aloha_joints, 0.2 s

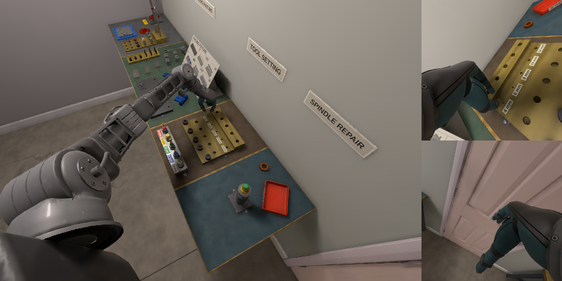R joints -1 70 49 135 85 -107 31, 344 -400 484, 0 0 -100, 100 0 0, 96, tips 15 -12 123, 21 106 124, 4 106 125, -13 107 122. L joints 16 52 8 49 81 -72 -74, 478 662 76, 0 0 -100, -86 51 0, 7, tips 15 -31 124, 15 -63 126, 6 -44 75, -10 -40 66. Torso joints 689. Base. Head 63 56. Camera 192 64 783, 25 50 -83, 89 -45 0
[0.287, 0.908, 0.144, 0.860, 1.408, -1.249, -1.284, 0.07, 0.015, -0.031, 0.124, 0.015, -0.063, 0.126, 0.006, -0.044, 0.075, -0.010, -0.040, 0.066, -0.022, 1.223, 0.857, 2.363, 1.489, -1.873, 0.537, 1.00, 0.015, -0.012, 0.123, 0.021, 0.106, 0.124, 0.004, 0.106, 0.125, -0.013, 0.107, 0.122, 0.689, 0.000, 0.000, 0.000, 1.104, 0.976]

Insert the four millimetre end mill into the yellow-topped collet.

[0.313, 0.891, 0.131, 0.809, 1.402, -1.236, -1.322, 0.08, 0.015, -0.031, 0.124, 0.015, -0.063, 0.126, 0.006, -0.044, 0.075, -0.010, -0.040, 0.065, -0.022, 1.224, 0.857, 2.362, 1.489, -1.873, 0.537, 1.00, 0.015, -0.012, 0.123, 0.021, 0.106, 0.124, 0.004, 0.106, 0.125, -0.013, 0.107, 0.122, 0.689, 0.000, 0.000, 0.000, 1.103, 0.976]
